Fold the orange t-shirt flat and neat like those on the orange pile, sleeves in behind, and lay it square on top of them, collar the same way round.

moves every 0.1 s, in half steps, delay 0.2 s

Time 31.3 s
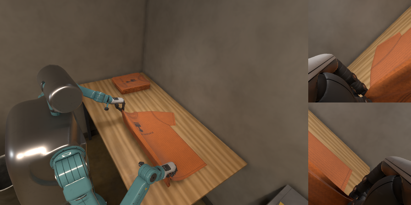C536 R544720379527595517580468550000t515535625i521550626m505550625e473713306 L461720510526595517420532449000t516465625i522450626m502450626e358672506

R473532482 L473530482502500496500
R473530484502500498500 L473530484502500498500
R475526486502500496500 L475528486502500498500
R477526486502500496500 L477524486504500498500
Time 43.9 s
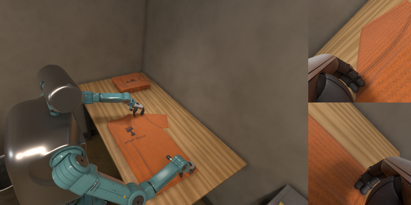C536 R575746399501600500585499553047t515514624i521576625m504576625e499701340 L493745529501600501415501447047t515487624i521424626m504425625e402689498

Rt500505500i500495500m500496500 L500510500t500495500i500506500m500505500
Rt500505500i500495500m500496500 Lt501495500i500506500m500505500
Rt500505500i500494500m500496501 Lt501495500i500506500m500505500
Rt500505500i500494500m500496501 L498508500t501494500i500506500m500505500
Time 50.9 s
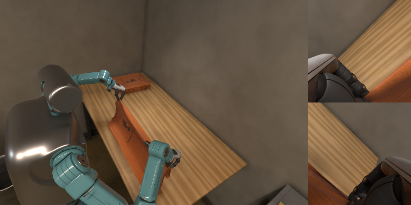C536 R540692377500600500584500554000t517535625i521549625m503547625e502692313 L458692507500600500415499447000t515467625i521452625m505451626e370667510

R473476482e506464464 L473476482
R475478484e504462466 L475478484
R477482486e502464468 L477480486
R485488491e501478480 L485488491
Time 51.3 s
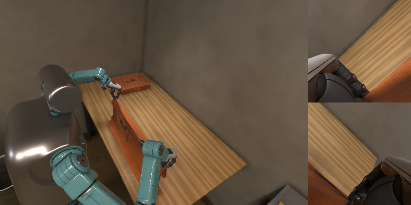C536 R534687373500600500584500554000t517535625i521549625m503547625e503685305 L452687503500600500415499447000t515467625i521452625m505451626e366663510

hold
hold
hold
hold
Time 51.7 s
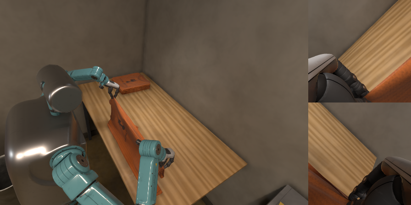C536 R532685371500600500584500554000t517535625i521549625m503547625e503680300 L449685502499600500415499447000t515467625i521452625m505451626e363661510

hold
hold
hold
hold
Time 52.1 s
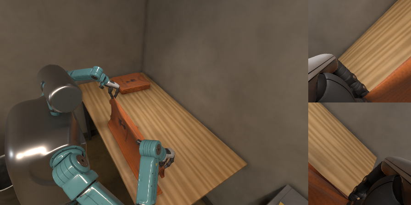C536 R532685371500600500584500554000t517535625i521549625m503547625e503680300 L450685502499600500415499447000t515467625i521452625m505451626e363661510

hold
hold
hold
hold
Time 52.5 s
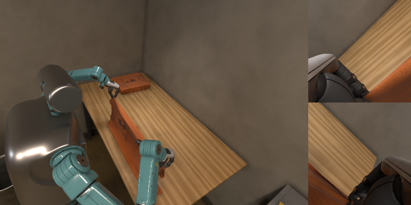C536 R532685371499600500584500554000t517535625i521549625m503547625e503680300 L450685502499600499415499447000t515467625i521452625m505451626e364661510

hold
hold
hold
hold
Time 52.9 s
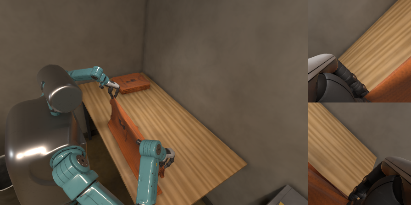C536 R532685371499600500584500554000t517535625i521549625m503547625e503680300 L450685502499600499415499447000t515467625i521452625m505451626e364661510

hold
hold
hold
R481500487498500502500e495484478 L479500487498500502500
R462500476496500504500e489466459 L460500475498500504500
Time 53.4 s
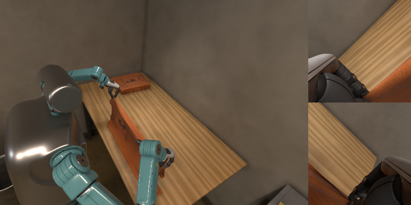C536 R532685371499600500584500554000t517535625i521549625m503547625e503680300 L450685502499600499415499447000t515467625i521452625m505451626e364661510

R454498471496500504500e487458451 L454498471496500504500
R458500473496500506500e485456455 L458500475496500506500
R464500478495500508500e487454461 L464500478496500506500
R469498482495500508500e490456469 L469500480494500506500
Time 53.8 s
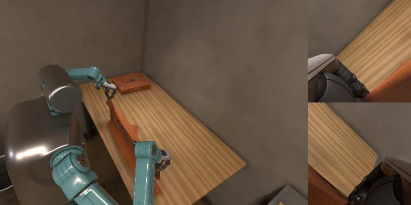C536 R525685367498600498584503554000t517535625i521549625m503547625e501675293 L443685498497600498415497447000t515467625i521452625m505451626e358658509

R475498484495502508500e495472480 L475500484495500508500
R483500489495500508500 L481500489495500508500
R492502495496500506500 L492502495496500506500
R500504500496500506500e504494500 L498504498496500506500
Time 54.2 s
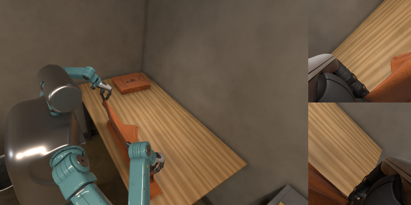C536 R518685363492600495584509553000t517535625i521549625m503547625e499666287 L436685493492600495416491447000t515467625i521452625m505451626e353654508

R513516507e504494502 L511516507
R525528514e505506508 L525528516
R531534518 L531534520
R531534520 L531534520
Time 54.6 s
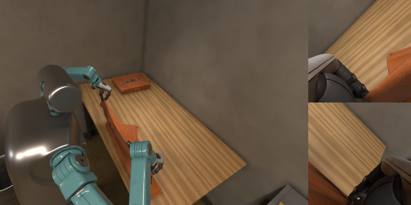C536 R518686363488599492584514553000t517535625i521549625m503546625e500665287 L436686493488599493416486447000t515467625i521452625m505451626e355655508

R529534520500500500500 L529532518500500502500
R529532518498500502500 L529532518498500502500
R529534518 L529534518
R529534518 L527534520
